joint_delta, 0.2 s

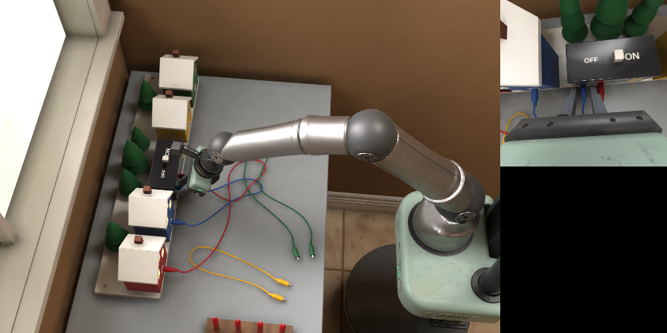R joints -12 37 -21 95 35 24 -30, 699 -30 58, 50 0 -87, -1 -100 0, 25. Torso joints 415. Camera 463 724 1441, 5 -51 -86, -100 -9 0

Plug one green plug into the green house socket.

R506482508513496504484500
